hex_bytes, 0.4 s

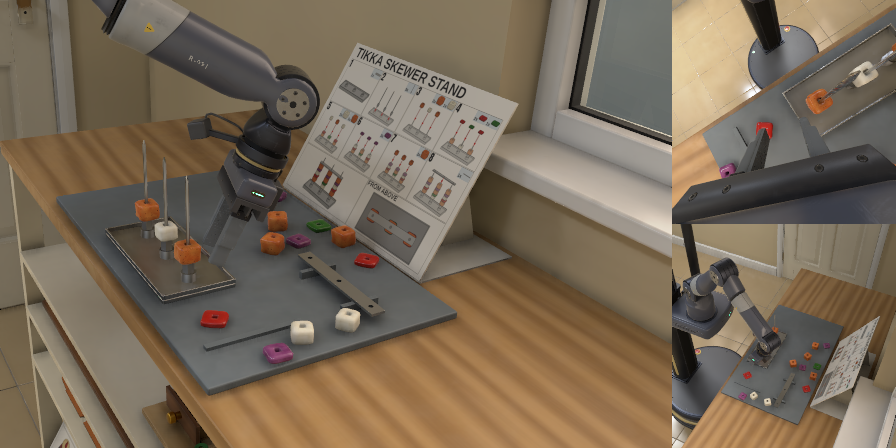R -132 486 969, -40 91 -11, -28 -1 96, 46. Base. Camera 585, 2 42 91, 100 -6 0

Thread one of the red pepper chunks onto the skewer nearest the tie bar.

7E45E38EE6A47E1B01954800800800
